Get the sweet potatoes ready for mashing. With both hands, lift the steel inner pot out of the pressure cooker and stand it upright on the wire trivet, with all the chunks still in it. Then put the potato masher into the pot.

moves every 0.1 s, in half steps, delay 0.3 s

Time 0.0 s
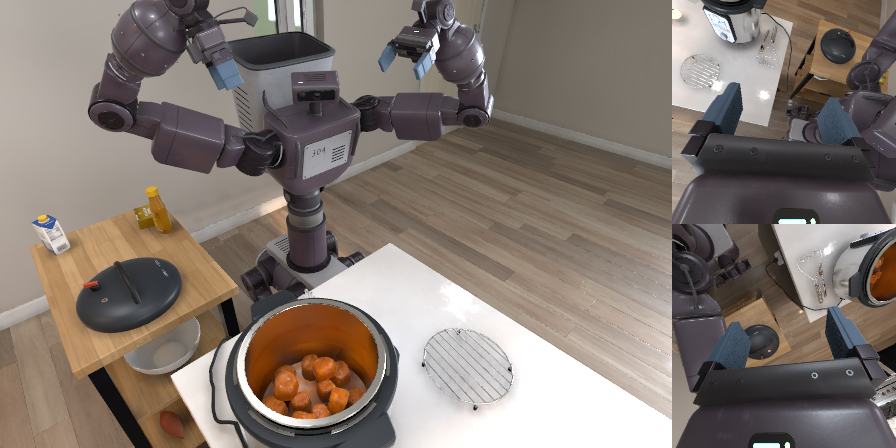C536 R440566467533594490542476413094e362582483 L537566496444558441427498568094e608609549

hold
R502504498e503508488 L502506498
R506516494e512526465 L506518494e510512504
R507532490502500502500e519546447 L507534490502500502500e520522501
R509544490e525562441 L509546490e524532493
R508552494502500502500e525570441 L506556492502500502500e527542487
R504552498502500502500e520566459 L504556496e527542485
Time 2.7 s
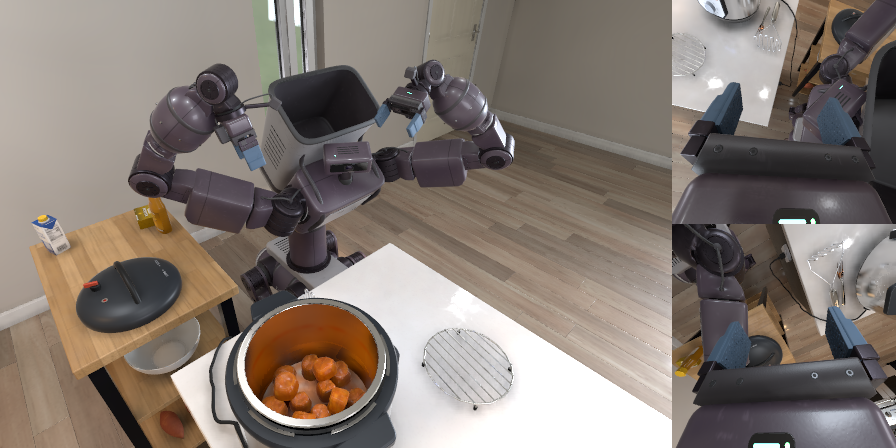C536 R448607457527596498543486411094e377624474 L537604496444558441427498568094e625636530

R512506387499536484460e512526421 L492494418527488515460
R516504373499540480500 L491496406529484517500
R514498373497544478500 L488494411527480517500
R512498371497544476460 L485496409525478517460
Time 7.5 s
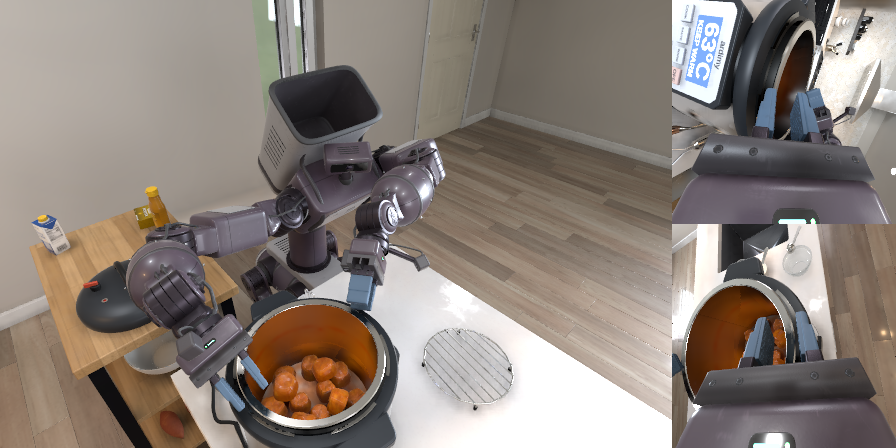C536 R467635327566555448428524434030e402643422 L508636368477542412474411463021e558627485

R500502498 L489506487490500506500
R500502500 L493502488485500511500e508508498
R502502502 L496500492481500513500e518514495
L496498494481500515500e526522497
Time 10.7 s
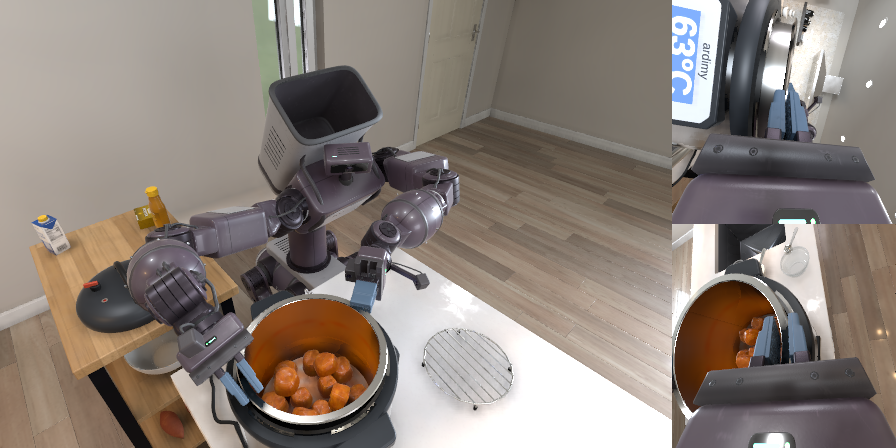C536 R467634326564556447427522435014e402644422 L509636367472508404495400493004e571642483

R515444513 L486448495e470476499
R515432513 L486438495e466474500
R517422515500496496500 L488430497496500500500e466472502
R517414517498496496500 L488426501494500502500e470476501
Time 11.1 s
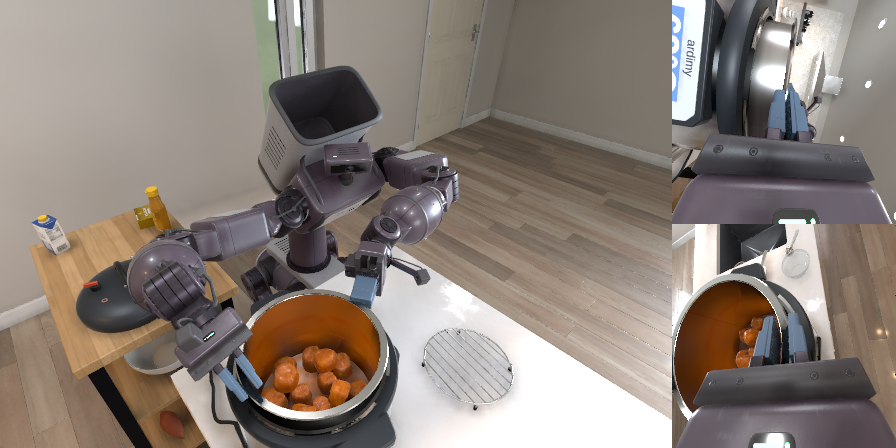C536 R467628326564556447427522435014e406648418 L508630367472508404495400493004e569639483

R519410521496496498500 L490424502494502502500e472484499
R521408523496496500500 L492424504492502502500e474480501
R523408523494496500500 L492426504490502504500e474474503
R521412523494496498500 L490430506
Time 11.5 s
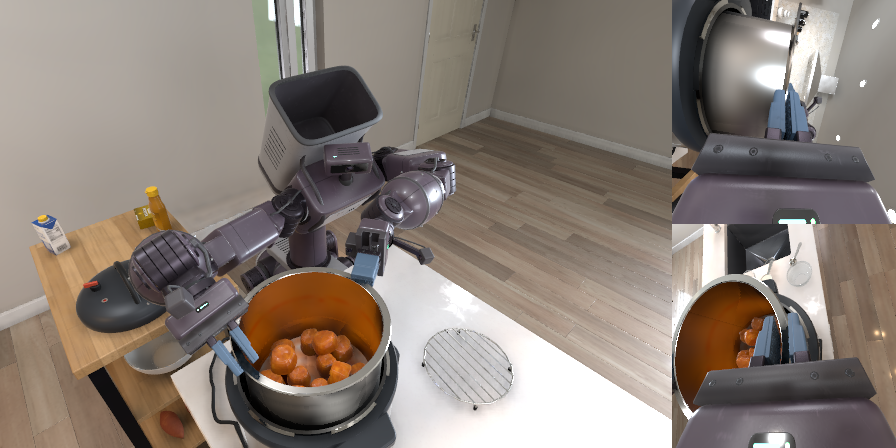C536 R467612327563555446427520435014e418648411 L509616368472506404497400494004e567634484

R519424521496494498500 L488436503494500502500
R517440515 L486446499
R519454517500496498500 L490458498
R531470524500498496500 L504474504498504498500
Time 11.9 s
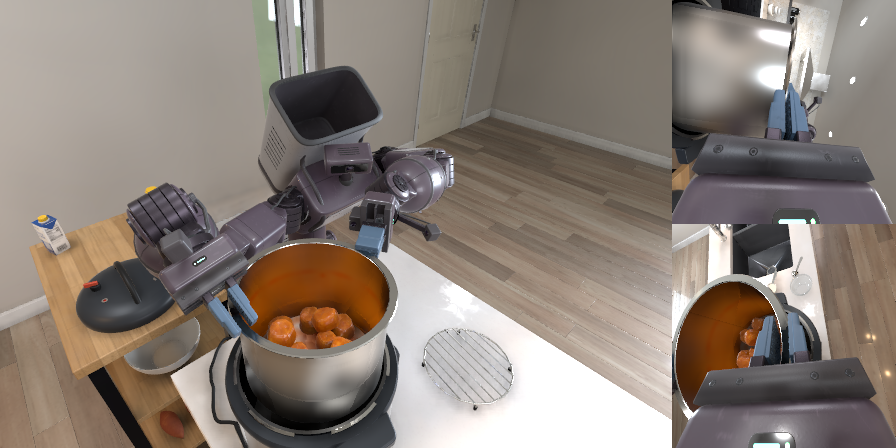C536 R469596329562554443426516434014e430639408 L510603370472502404499400499004e565628486

R546484536502502496500 L525484513498506498500
R562492545504504496500 L543488518500508498500
R573494554504506494500 L557486523502512496500
R581496564506508492500 L570484529504514496500
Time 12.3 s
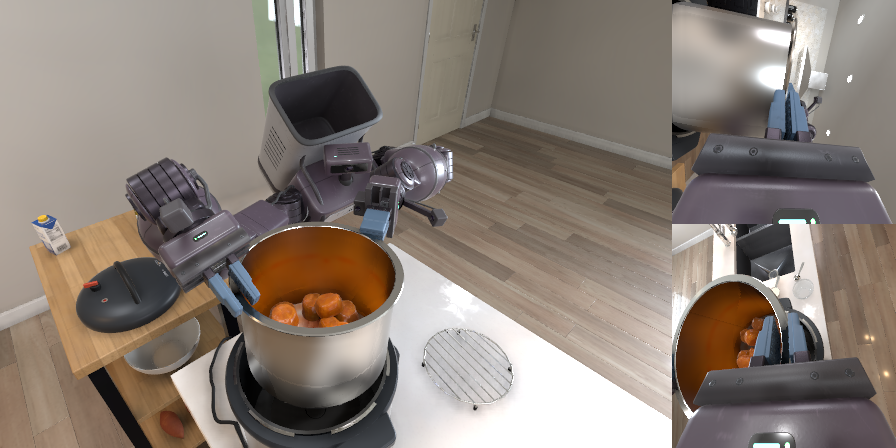C536 R472591332561554442425516436014e433637408 L515598372470501405499400499004e568626488

R589498568508508492500 L580486530506514496500
R594500569508508494500 L584488530504514496500
R596498571504508496500 L584490532502514496500
R594494575502508496500 L582490534500512498500
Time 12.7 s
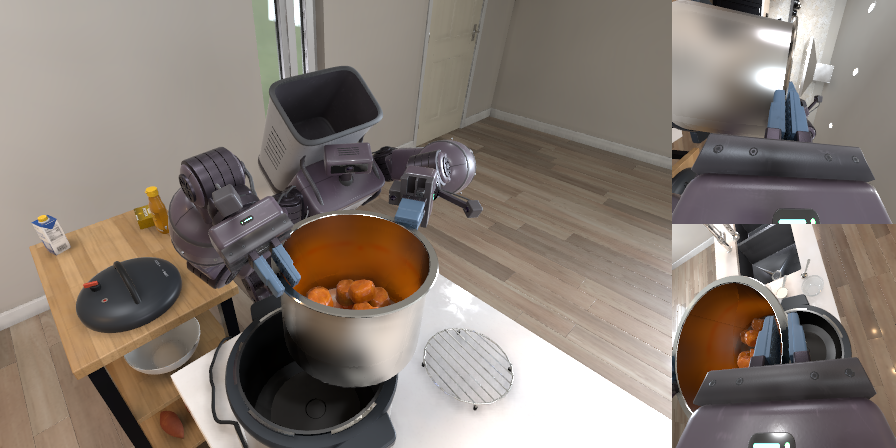C536 R486592341557554438420521444014e433641407 L532596378461506408496400495004e583629492

R592492578502510496500 L580492538500512498500
R594494577500510496500 L580494538498514500500
R594498577500508496500 L580498536498514500500
R594502575500508498500 L578504534498514500500
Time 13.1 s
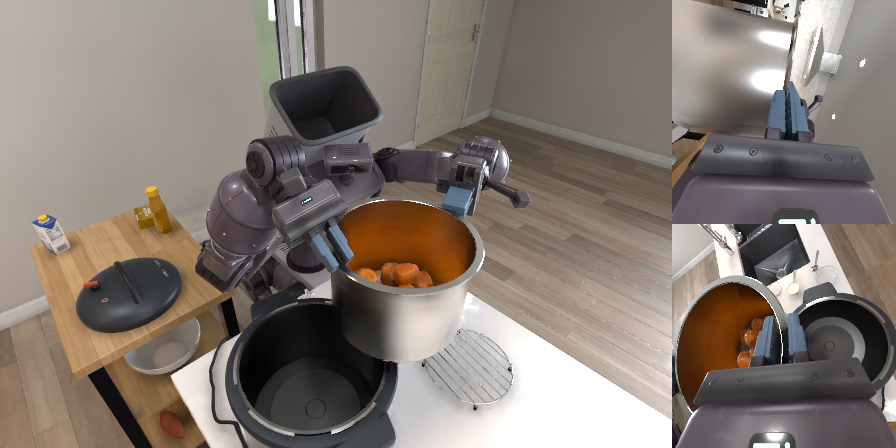C536 R503593354551555434415523453014e439641406 L552596386452509413494400493004e598636498

R592506578500508498500 L576508534498512498500
R592514578500508496500 L572516534498512498500
R588528572500508496500 L568528533498512498500
R579548564500506496500 L555546527498510500500
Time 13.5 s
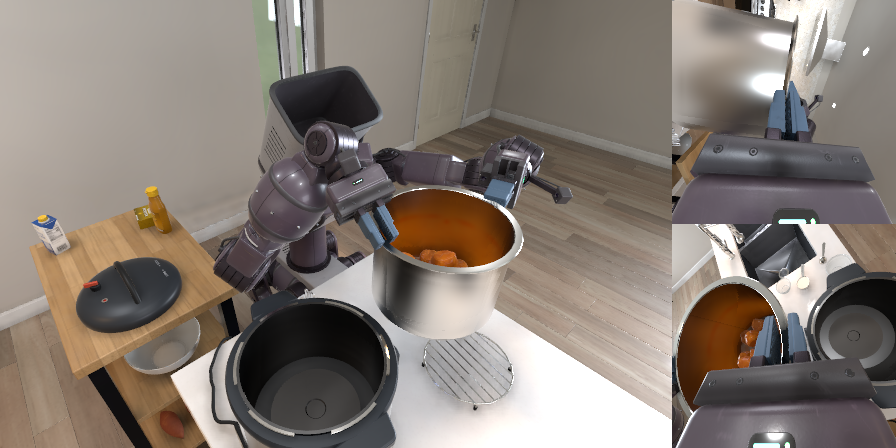C536 R520595368544555429410522462014e450640404 L573598395443508418494400494004e608644503

R567564555500504496500 L541562520498508500500
R546572540 L519570511498506498500
R529572529500498496500 L498570504
R517566519 L484564499
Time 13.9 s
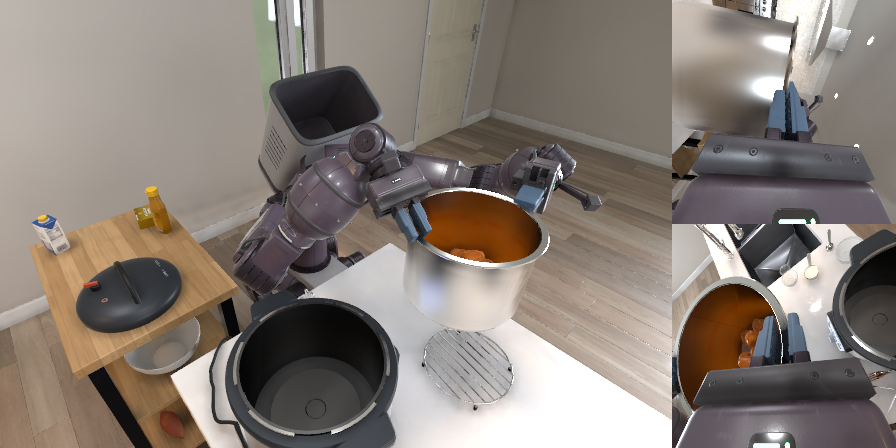C536 R534605379538555425407523470014e458643403 L589609402437508423494400495004e616655509

R513556515 L480556497
R513546513 L478544495
R511532513 L478530495
R511514513 L478510495
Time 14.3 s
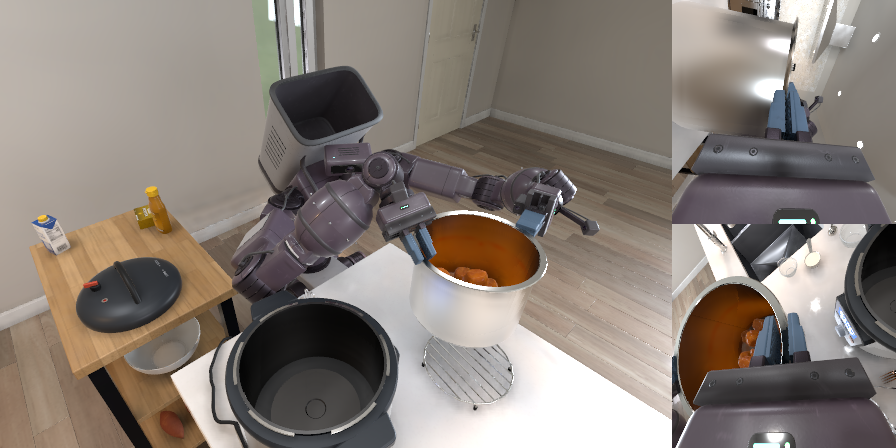C536 R537621381537554425407523471014e455651401 L592624403436508424493400495004e621666512

hold
hold
L478492495
Re502490502
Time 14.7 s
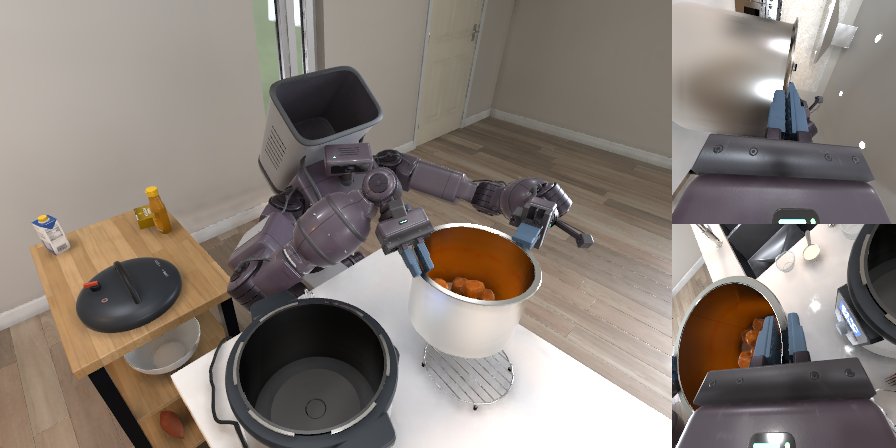C536 R537626381537555425407523471014e453653401 L592629403436508424493400495004e621669513

Re488478505 L478492495
Re480464509
R511490513e479458511
Re481460511
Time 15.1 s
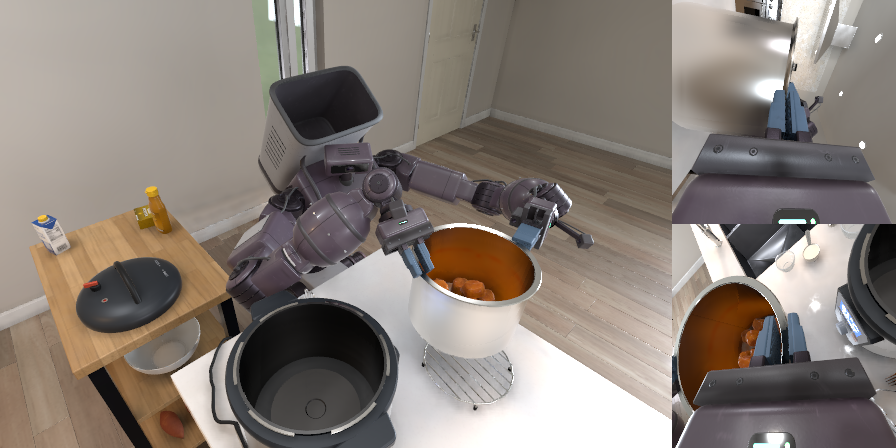C536 R537626381537555425407523471014e451651401 L592630403436508424493400495004e621669513

Re485464511
Re485462513
Re487460515
Re487460515
